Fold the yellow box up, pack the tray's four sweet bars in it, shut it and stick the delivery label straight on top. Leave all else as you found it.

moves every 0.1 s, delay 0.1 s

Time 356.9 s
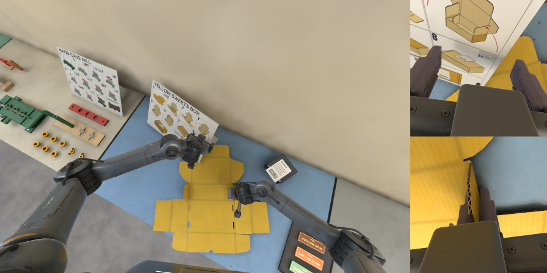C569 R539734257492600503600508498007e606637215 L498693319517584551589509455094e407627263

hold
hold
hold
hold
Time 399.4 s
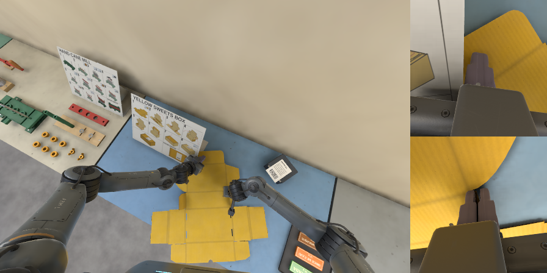C569 R534734258497600501600503496006e599641217 L499728305547571553578495437000e407630259

hold
hold
hold
hold
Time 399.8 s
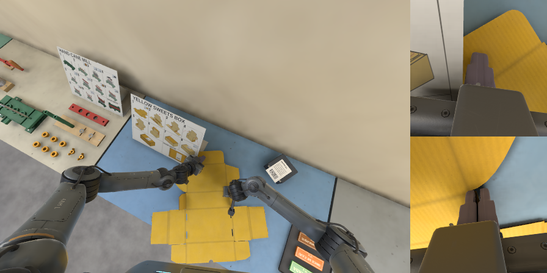C569 R534734258498600501600502496006e599641217 L499728304547571553578495437000e407630259

hold
hold
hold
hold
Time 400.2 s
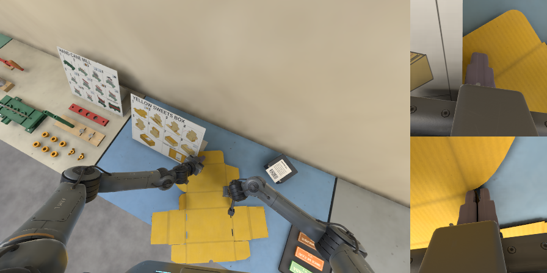C569 R534734258497600501600503496006e599641217 L499728304547571553578495437000e407630259

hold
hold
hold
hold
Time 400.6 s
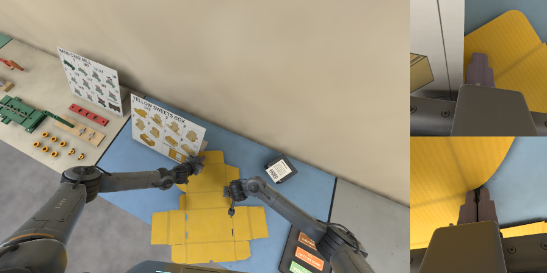C569 R534734258497600501600503496006e599641217 L499728305547571553578495437000e407630259

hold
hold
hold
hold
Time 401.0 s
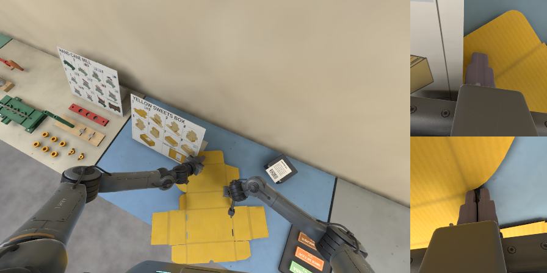C569 R534734258497600502600503496006e599641217 L499728305547571553578495437000e407630259

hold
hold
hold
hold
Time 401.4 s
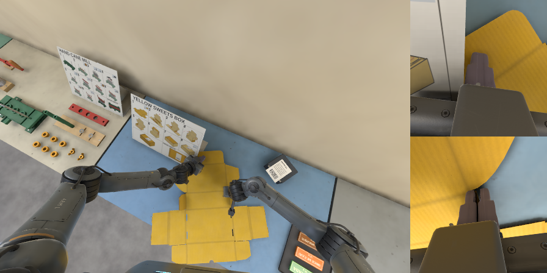C569 R534734258497600502600503496006e599641217 L499728305547571553578495437000e407630259

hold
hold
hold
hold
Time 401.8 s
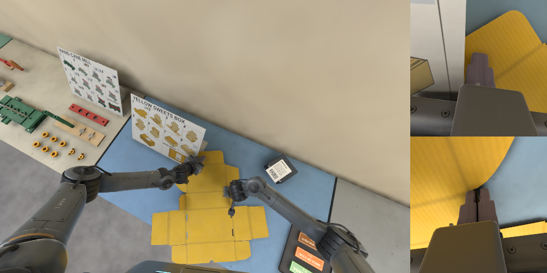C569 R534734258497600502600503496006e599641217 L499728305547571553578495437000e407630259

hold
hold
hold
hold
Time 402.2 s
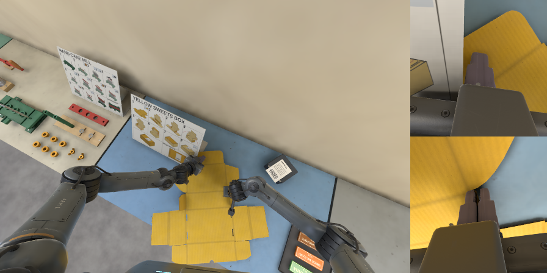C569 R534734258497600501600503496006e599641217 L499728304547571553578495437000e407630259

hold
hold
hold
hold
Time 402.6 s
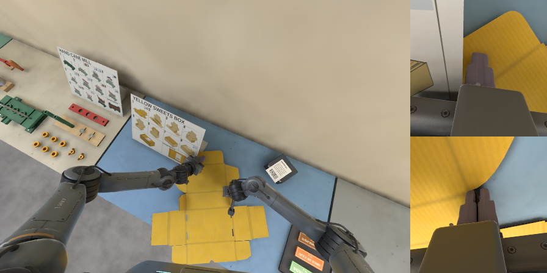C569 R534734258497600501600503496006e599641217 L499728304547571553578495437000e407630259

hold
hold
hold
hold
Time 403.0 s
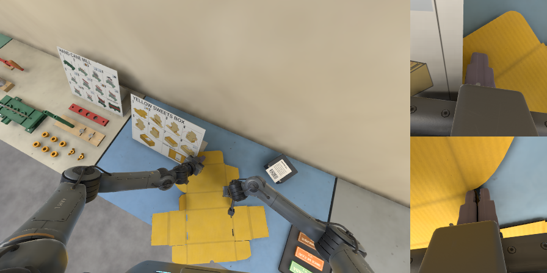C569 R534734258497600501600503497006e599641217 L499728304547571553578495437000e407630259

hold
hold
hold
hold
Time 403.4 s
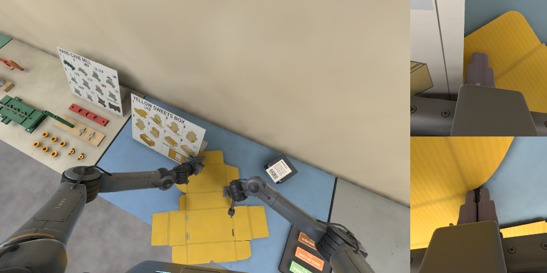C569 R534734258497600501600503497006e599641217 L499728304547571553578495437000e407630259

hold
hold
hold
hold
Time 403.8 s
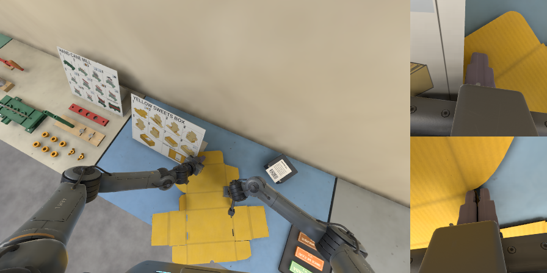C569 R534734258497600501600503497006e599641217 L499728304547571553578495437000e407630259

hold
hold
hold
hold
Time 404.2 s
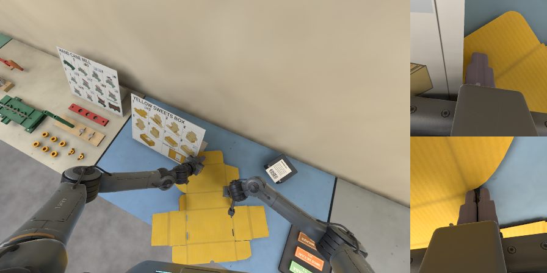C569 R534734258497600501600503497006e599641217 L499728304547571553578495437000e407630259

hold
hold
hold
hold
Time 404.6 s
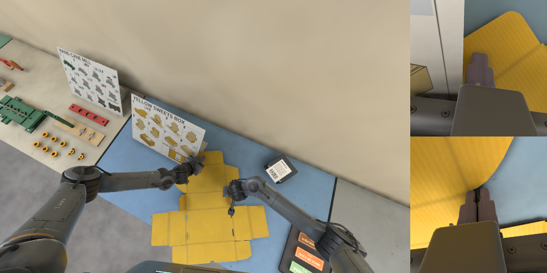C569 R534734258497600501600503497006e599641217 L499728304547571553578495437000e407630259

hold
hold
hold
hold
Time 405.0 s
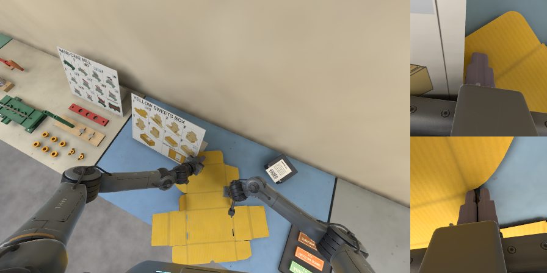C569 R534734258497600502600503497006e599641217 L499728304547571553578495437000e407630259

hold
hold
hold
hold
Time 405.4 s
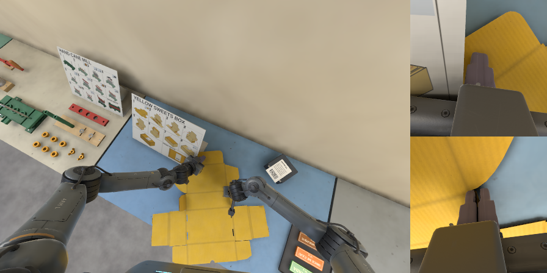C569 R534734258497600502600503497006e599641217 L499728305547571553578495437000e407631259

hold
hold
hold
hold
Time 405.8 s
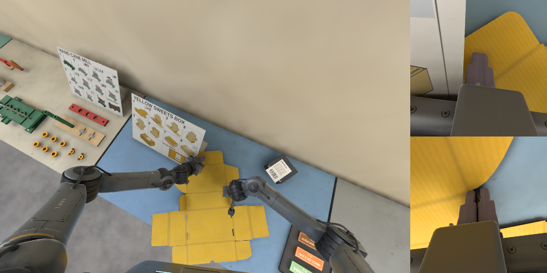C569 R534734258497600501600503497006e599641217 L499728304547571553578495437000e407630259

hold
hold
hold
R510503492
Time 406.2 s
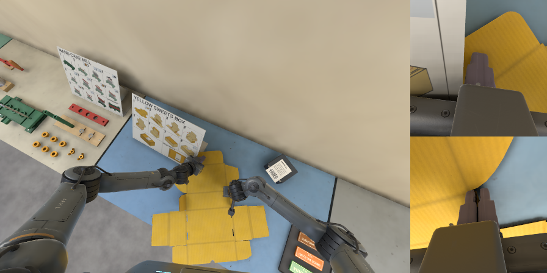C569 R534734258497600501600503497006e599641217 L499728304547571553578495437000e407630259

hold
hold
hold
hold
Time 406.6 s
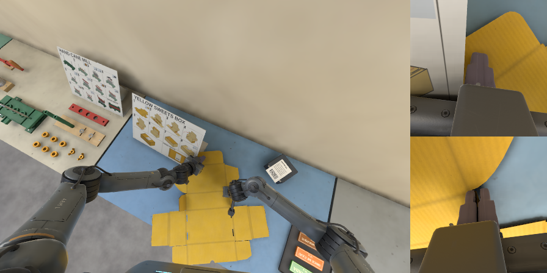C569 R534734258497600502600503497006e599641217 L499728304547571553578495437000e407630259

hold
hold
hold
R511503492
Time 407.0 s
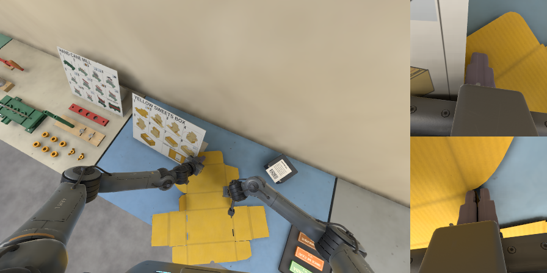C569 R534734258498600501600502497006e599641217 L499728304547571553578495437000e407630259

hold
hold
hold
hold
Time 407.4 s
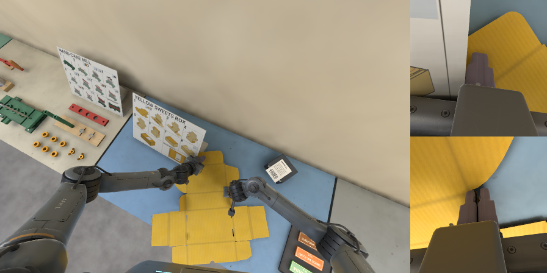C569 R534734258497600502600503497006e600641217 L499728304547571553578495437000e407631259

L490503507
hold
R511504492
hold
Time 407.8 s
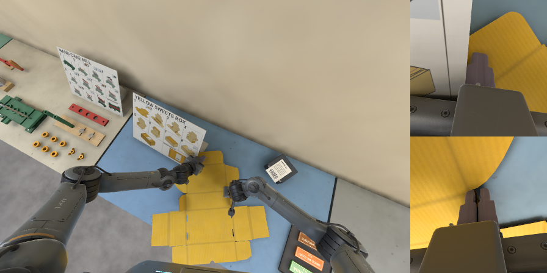C569 R534734258497600501600503497006e599641217 L499728304547571553578495437000e407630259

R512504492 L490504507
hold
hold
hold
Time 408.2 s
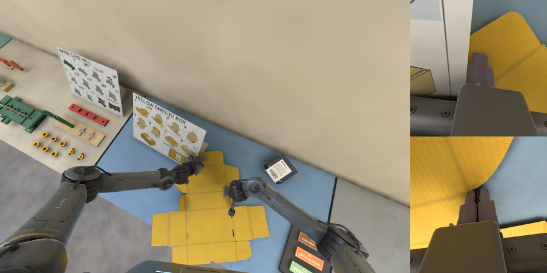C569 R534734258497600502600503497006e600641217 L499728304547571553578495438000e407630259

hold
hold
hold
hold
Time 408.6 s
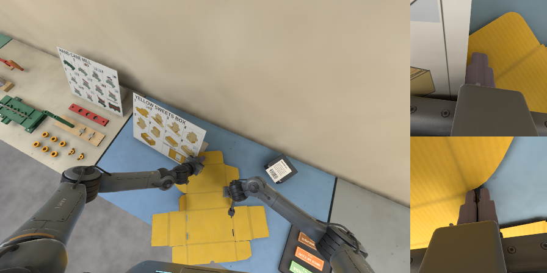C569 R534734258497600501600503497006e599641217 L499728304547571553578495437000e407630259

hold
hold
hold
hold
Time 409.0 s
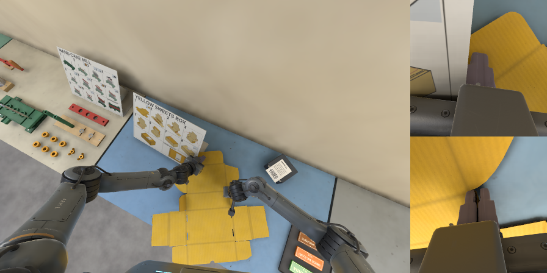C569 R534734258497600501600503497006e600641217 L499728304547571553578495437000e407630259

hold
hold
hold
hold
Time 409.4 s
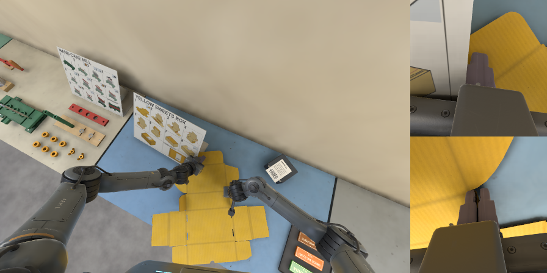C569 R534734258497600501600503497006e599641217 L499728304547571553578495437000e407630259

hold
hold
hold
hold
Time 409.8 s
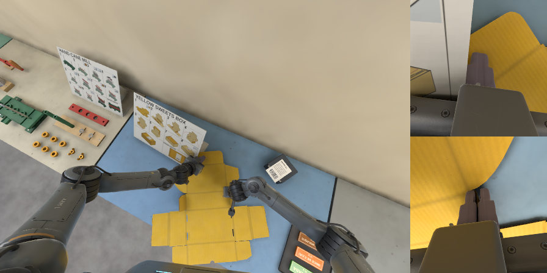C569 R534734258497600501600503497006e599641217 L499728304547571553578495437000e407630259

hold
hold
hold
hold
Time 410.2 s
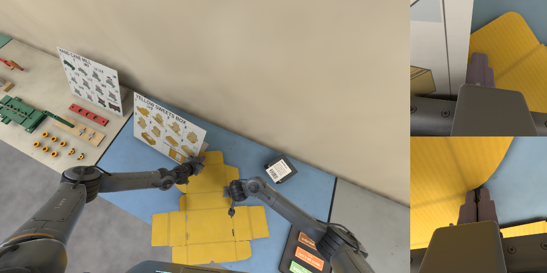C569 R534734258497600501600503497006e599641217 L499728304547571553578495437000e407630259

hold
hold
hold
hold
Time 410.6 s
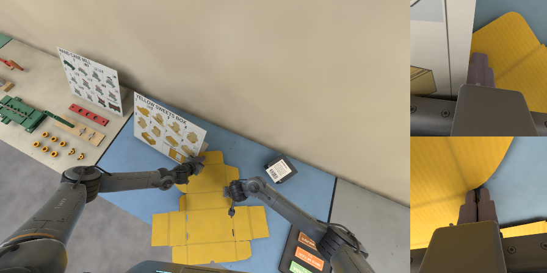C569 R534734258497600502600503497006e600641217 L499728304547571553578495438000e407630259

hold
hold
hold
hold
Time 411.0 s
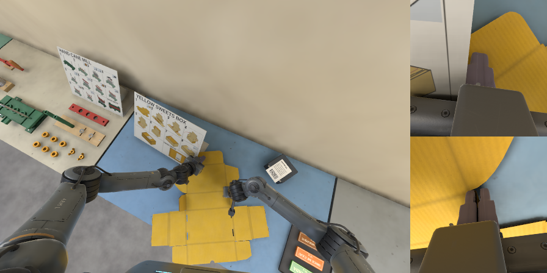C569 R534734258497600502600503497006e599641217 L499728304547571553578495437000e407630259

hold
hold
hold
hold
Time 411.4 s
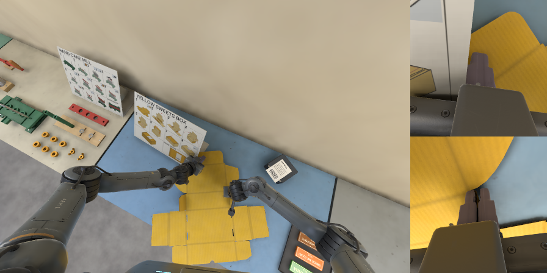C569 R534734258497600501600503497006e599641217 L499728304547571553578495437000e407630259

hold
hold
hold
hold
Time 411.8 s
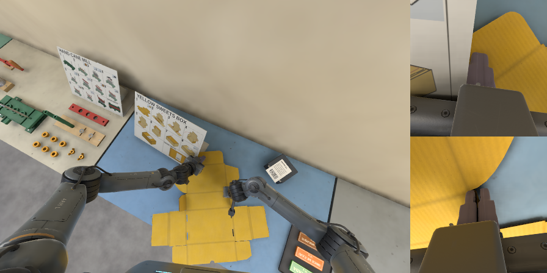C569 R534734258497600502600503497006e599641217 L499728304547571553578495438000e407631259

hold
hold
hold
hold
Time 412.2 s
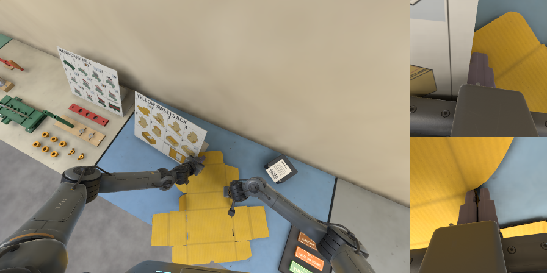C569 R534734258497600501600503497006e600641217 L499728304547571553578495438000e407630259

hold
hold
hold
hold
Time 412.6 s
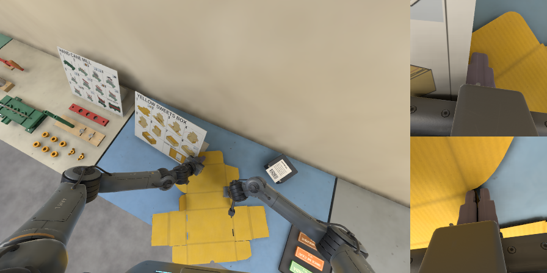C569 R534734258497600502600504497006e599641217 L499728304547571553578495438000e407630259

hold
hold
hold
R512505491 L489503507
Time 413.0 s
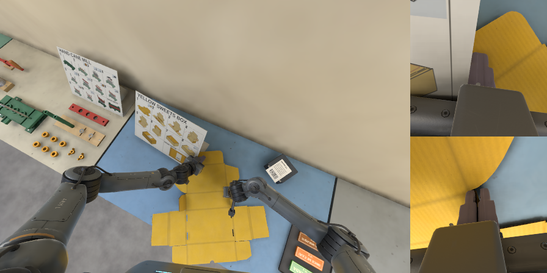C569 R534734258497600502600504497006e600641217 L499728304547571553578495438000e407631259

R512504491499499496500
L489504509
R514505490498499495500
L488504509
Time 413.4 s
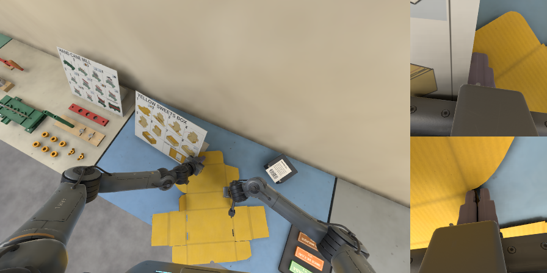C569 R534734258497600502600503497006e600641217 L499728304547571553578495438000e407630259

R513504490499498496500 L488504509
R513504490
R514504489498498496500 L488505510
R514505489498498495500 L487505510
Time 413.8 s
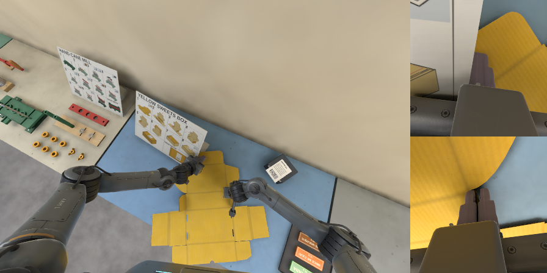C569 R534734258496600502600504499006e601640217 L499728304547571553578495438000e407630259

hold
R515505489498498495500
L487504510
R515505488498498495500
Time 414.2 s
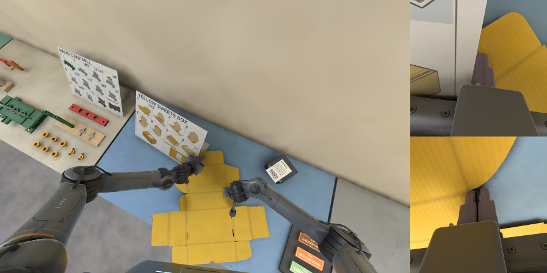C569 R535734258496600502600504500006e601640217 L499728305546571553578495438000e407630259

hold
hold
hold
hold
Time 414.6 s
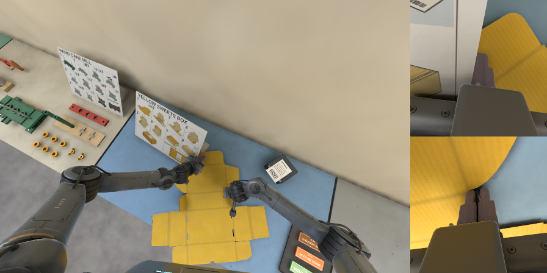C569 R535734258496600502600504501006e601640217 L499728305546571553578495438000e407630259

hold
hold
hold
hold
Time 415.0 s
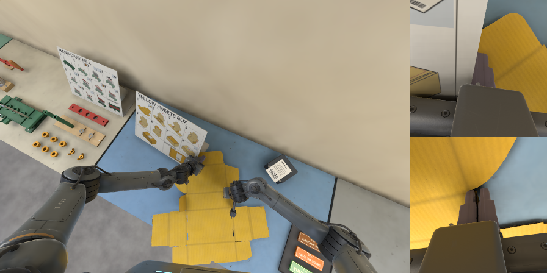C569 R535734258496600502600504501006e601640217 L499728305546571553578495438000e407630259

hold
hold
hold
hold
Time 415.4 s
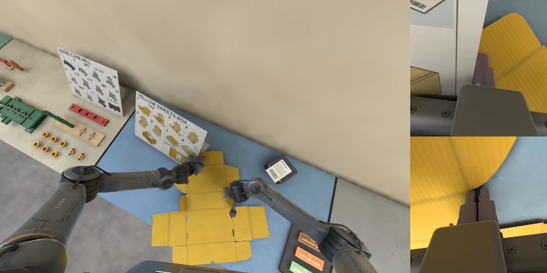C569 R535734258496600502600504501006e601640217 L499728305546571553578495438000e407630259

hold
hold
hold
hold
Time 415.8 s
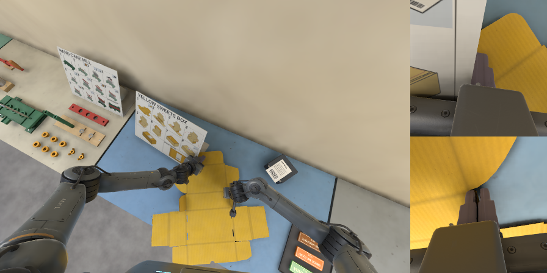C569 R534734258495600502600505501006e601640217 L499728305546571553578495438000e407630259

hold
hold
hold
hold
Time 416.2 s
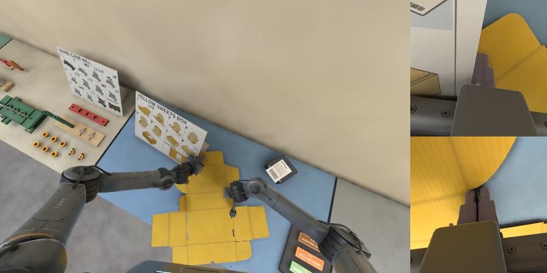C569 R535734258496600502600504501006e601640217 L499728305546571553578495438000e407630259

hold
L487505510
hold
R515505489
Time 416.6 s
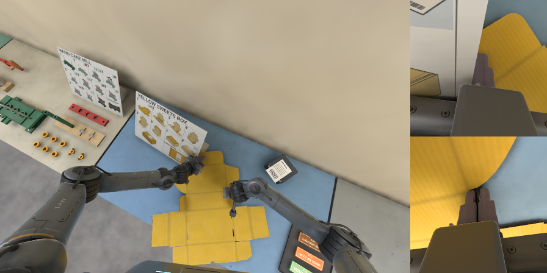C569 R535734258496600502600504501006e601640217 L499728305546571553578495438000e407630259

hold
hold
hold
hold
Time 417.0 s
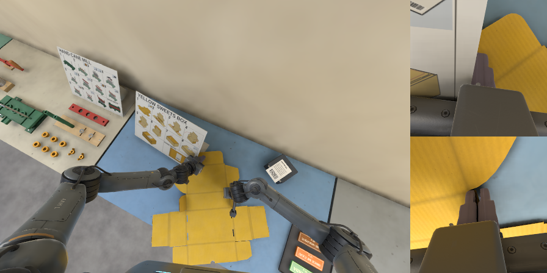C569 R535734258495600503600505501006e601640217 L499728305546571553578495438000e407630259

hold
hold
hold
hold
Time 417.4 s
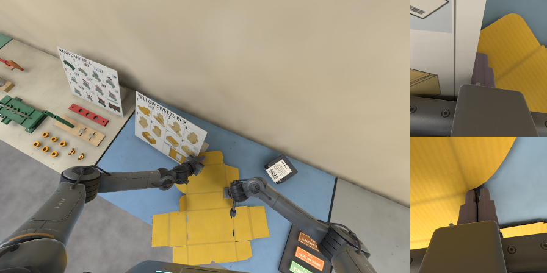C569 R535734258496600501600504501006e600640217 L499727305546571553578496438000e407630259

hold
hold
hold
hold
